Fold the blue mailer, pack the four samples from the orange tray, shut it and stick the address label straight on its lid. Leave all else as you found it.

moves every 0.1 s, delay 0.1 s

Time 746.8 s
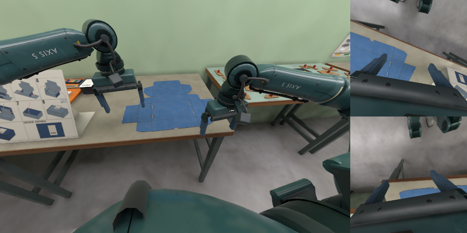C543 R535578320500600500403500474110e608534303 L452562334500600500404500473110e398518283 E485543

hold
B504500499
B513499496
B527498491
B540496487
B551495484
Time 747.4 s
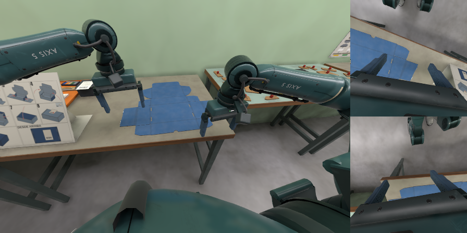C542 R535578320500600500404500474110e608534302 L452562334500600501404500473110e398518281 E485543

B559495481
B564495479
B566494479
B564494480
B559494481
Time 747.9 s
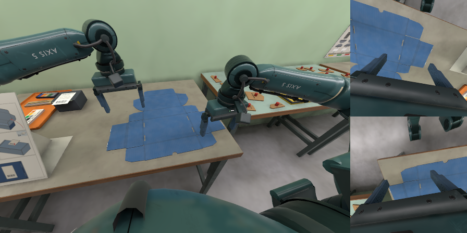C543 R535578320500600500403500474110e608534301 L452562334500600500404500473110e399518279 E485543

B551495483
B541496487
B528498491
B515499495
hold
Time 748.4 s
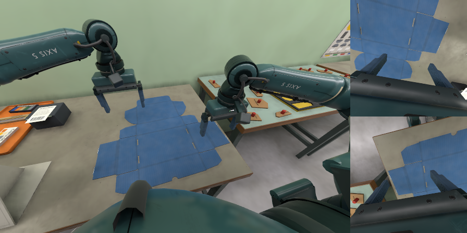C543 R535578320500600500403500474110e608534303 L452562334500600500404500473110e398518282 E485543

hold
hold
hold
hold
hold
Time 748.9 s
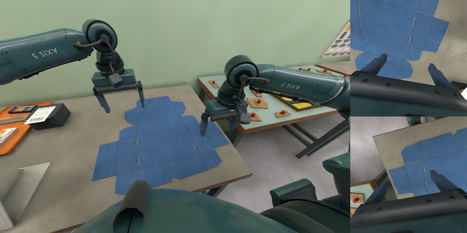C543 R535578320500600500403500474110e608534303 L452562334500600500404500473110e398518283 E485543

hold
E510501
E535504
E566508
E590511
E594512
E576510
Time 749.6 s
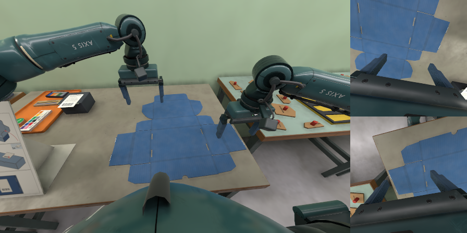C544 R553578310500600500400500494110e620534279 L475561342500600500400500494110e411518303 E497544

hold
hold
hold
hold
hold
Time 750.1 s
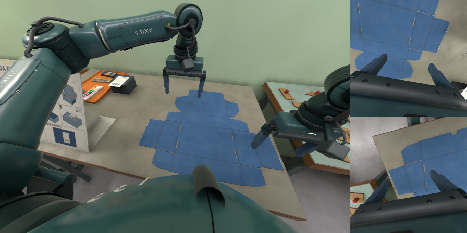C546 R572577294500600500402500520110e629533246 L504561344500600500402500520110e433517323 E512546

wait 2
R500501498500500500486
R499503495500500500473
R499504494
R499503494500499500471
R499503494
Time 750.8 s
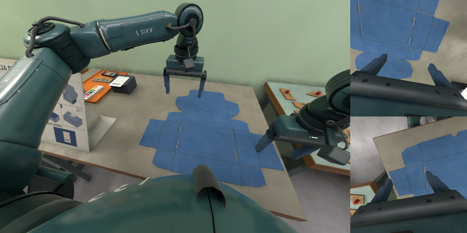C546 R572578292500600500402500521084e629534245 L505561344500600500402500520110e433517323 E512546

R499503494500500500475
R500503494500500500500
R500503494500500500480
R499504494
R499504495500499500482
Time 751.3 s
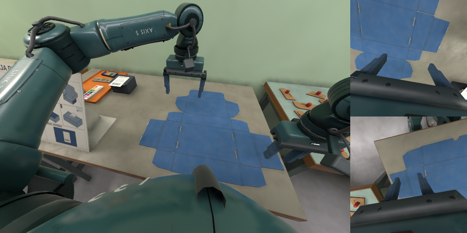C546 R571580289500600500402500520042e630534243 L505561344500600500402500520110e433517323 E512546

R499503495
R499503494500500500481
R499503494500500500500
R500503494500500500481
R500503494500499500500
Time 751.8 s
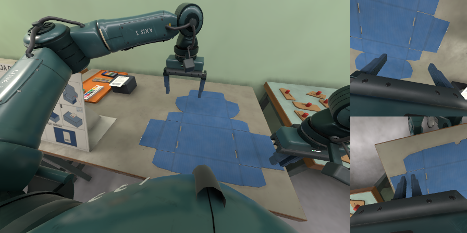C546 R571582285500600500402500519005e630535240 L505561344500600500402500520110e433517323 E512546

R499503495
R499502497
hold
hold
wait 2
L502501498499499499500
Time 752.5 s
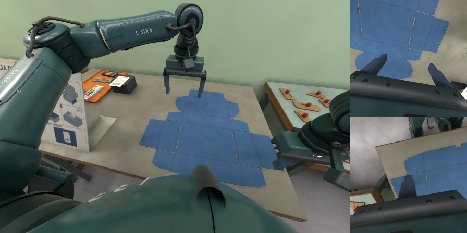C546 R571583284500600500402500518000e630535239 L505561344500600500402500520110e433517323 E512546

L504502495498497498500
L506503491497495497500e500499500
L509504487495494495500e498497499
L511505483493491494500e497497499
L513506480491488493500e496498499
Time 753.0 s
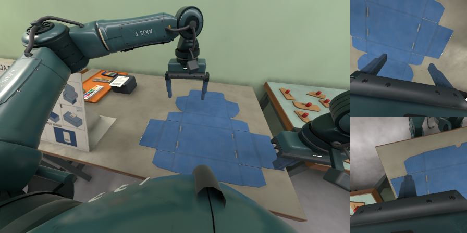C546 R571582284500600500402500518000e630535239 L509563339507600493401508510110e432517323 E512546

L515506476489486493500e496497499
L517505472486483493500e496498499
L519504467483480493500e496498499
L520502465481477493500e494497498
L521499463478474493500e493496498
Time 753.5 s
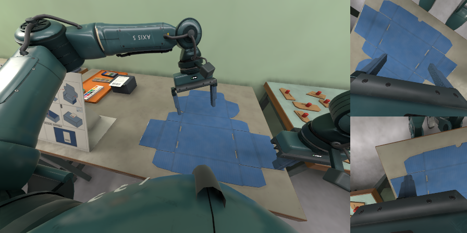C546 R571583284500600500402500518000e630535239 L517565325523594476404518479110e431516323 E512546

L522495461473471495500e493496498
L523490462469468496500e493497498
L524485465466465498500e492496497
L525478469462462500500e492496497
L526472475458460502500e491493496
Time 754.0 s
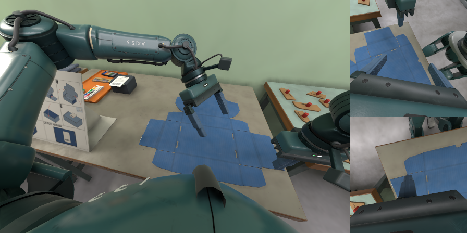C546 R571582284500600500402500518000e630535239 L529561306550572453433497425110e427513321 E512546

L527469485454458504500e491493496
L526466495452458505500e491494496
L524466505450458506500e491494496
L520468515449458506500e491493495
L516473524448458507500e491492494
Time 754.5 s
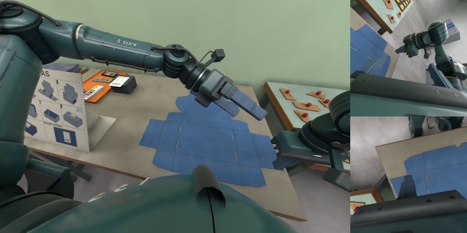C546 R571583284500600500402500518000e630535239 L542544303583536458498427432110e423510319 E512546

L510480530447459507500e491493494
R500500500 L504488534447460507500
L497498536447460508500
L490508535447459509500
L483517532449459509500
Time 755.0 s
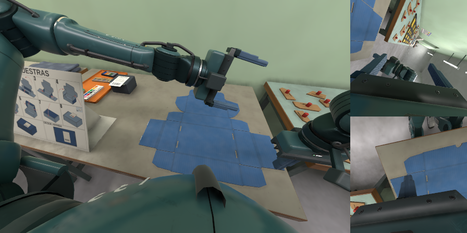C546 R571582284500600500402500518000e630535239 L544538321596528503524413542110e418504315 E512546

L476525527450459509500
L469531520452460509500
L463535512455460510500e493491493
L459536504458461512500e494489493
L457535497462462512500e495491493
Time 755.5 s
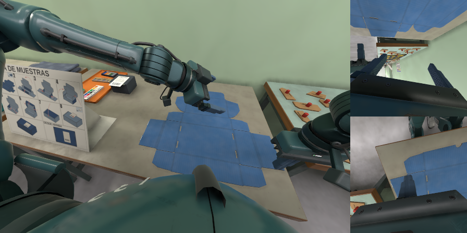C546 R571583284500600500402500518000e631535239 L529552330577556530484471594110e414502313 E512546

L455534490466464513500
L454531483469466514500
L454526478472467515500
L456522475475470515500
L458517474478472515500
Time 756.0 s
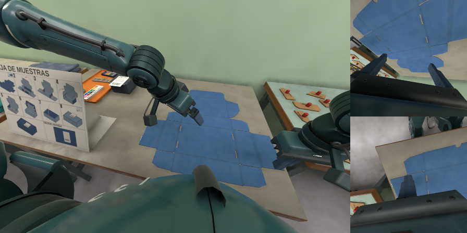C546 R571582284500600500402500518000e631535239 L505568322541587526429512570110e411499310 E512546

L461513474481475514500
L464510474484478514500
L469507476487482513500
L474503479490485511500
L479502482492488509500
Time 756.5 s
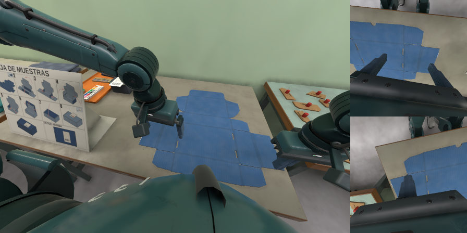C546 R571583284500600500402500518000e630535239 L485574308509599507405507529110e409496307 E512546

L483501486493491508500
L488500490495493506500
L493500494497496504500
L497500497
hold
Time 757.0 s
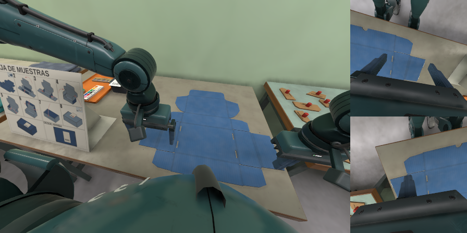C546 R571583284500600500402500518000e630535239 L480574303500600500402500519110e409495306 E512546

hold
R500507500 L500505500500500500486
R501514500 L500510500500500500472
R501518500 L500512500
R500518500 L500512500500500499470
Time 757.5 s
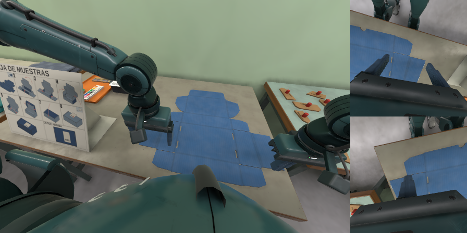C546 R571586284500600500402500518000e631536239 L480577303500600500402500519094e409496307 E512546

R500517500 L500512499
R500517501 L500512499500500500474
R501517501 L500512500
R500518500 L500512500500500500478
R500517500 L500512500
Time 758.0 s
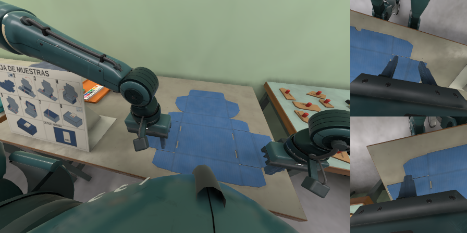C546 R571596284500600500402500518000e630539238 L480583303500600500402500519045e411499310 E512546

R500517500 L500512500500500500481
R501514500 L500512500
R500511500 L500512500500500500481
R500508500 L500512500
R500507500 L500513500500500500482
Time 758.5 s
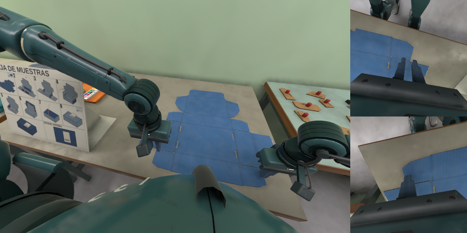C546 R571603284500600500402500518000e630541238 L480589303500600500402500519013e412501312 E512546

R500506500 L500517500
R500506500 L500523499
R500507500 L500528500
R500507500 L500530500
R500508500 L500527500e502525510
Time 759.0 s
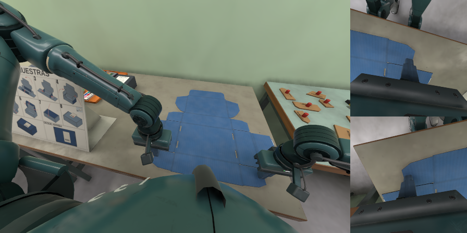C546 R571605284500600500402500518000e630543239 L480601303500600500402500519000e416507316 E512546

R501511500 L501521500
R505511499 L505512500
R509511498 L509511499
R514511497 L514511498
R517511497 L517511497
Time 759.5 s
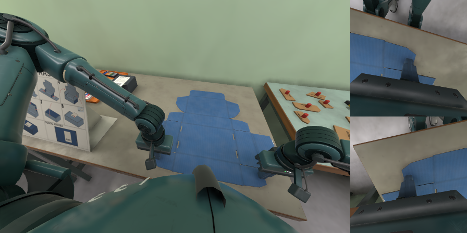C546 R573606285499600501402499518000e631543238 L481606303499600501402499519000e419514319 E512546

R518511496 L517511497
R518511496 L517511497
R518511496 L518511497
R518511496 L517509497499500498500
L511502498
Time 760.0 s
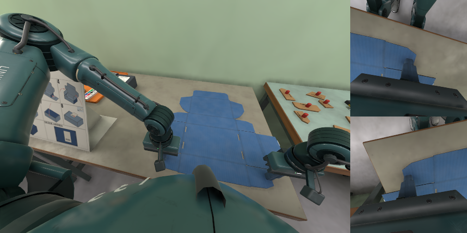C546 R578605284498600501402498518000e632541231 L487605302498600501402498518000e425514321 E512546

R509511498 L502496500
L489494503
L479495504
L482500504
L491504502
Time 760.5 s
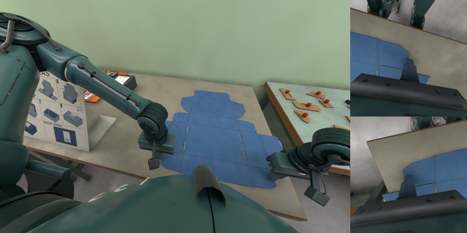C546 R579605283498600501402498518000e632540229 L483604302501600500402501518000e420513319 E512546

L498510501
L500514501e505505503
L501510501
hold
hold
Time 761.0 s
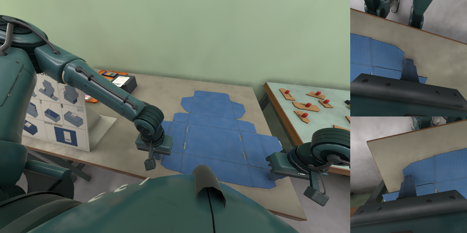C546 R579606283498600501402498518000e632540229 L481606303501600501402500519000e418514319 E512546

L503507500
L506505500
L508503499
L510501498
L509497499
L504492500499500497500
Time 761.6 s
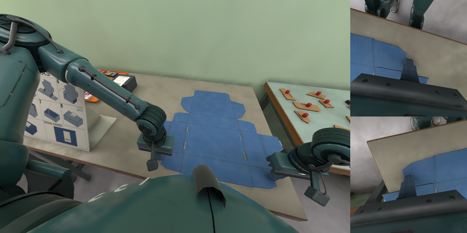C546 R580605283499600501402499518000e632540229 L483606302500600500402500518000e420514320 E512546

L506485500498500488500
L509481499496500479500
L513480498494500473500
L519479498494500471500
L528480496e487503493
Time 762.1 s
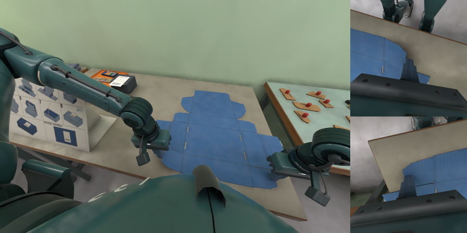C546 R580605283499600501402499518000e632540229 L485599301524597496405524518000e403516313 E512546

L535482494500500497500e529486515
L538489494502501511500e564473528
L536496495503500519500
L534505495504500522500
L531513495504500521500
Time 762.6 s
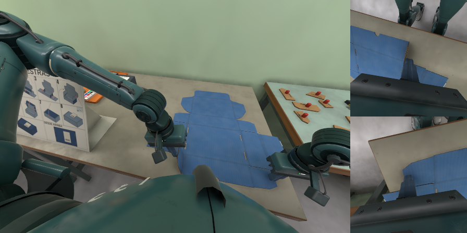C546 R580606283500600501402499518000e632540229 L500592299524597495405525518000e420510318 E512546

L524523495503500515500
L517528497502500509500
L508526499501500504500
R502509499 L503519500
R501502499 L501511500
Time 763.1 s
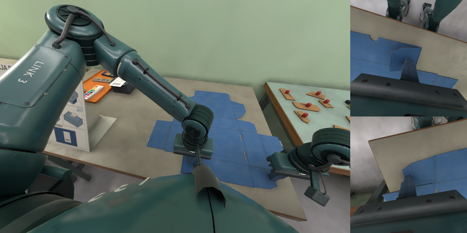C546 R580606283499600501402499518000e632540229 L511602297501600500402501518000e450512322 E512546

R501494499
R507492498
R515494497
R518499496
R515503497
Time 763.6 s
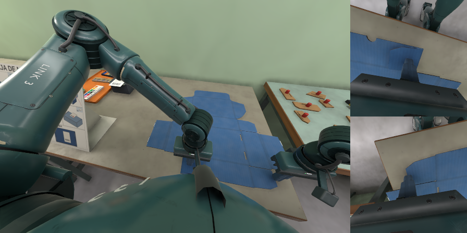C546 R583603282500600500402500518000e632539226 L511604296501600500402501518000e450513322 E512546

R509510499
R503514500
R497510501
R492504501
R489503502
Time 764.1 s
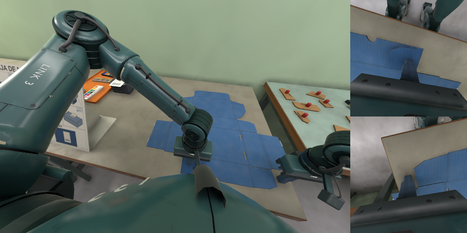C546 R587606281500600500402500519000e632539223 L511604296501600500402501518000e450513322 E512546

R487502502
R491498502
R495493501501500503500
R494486501502500512500
R491482501504500521500
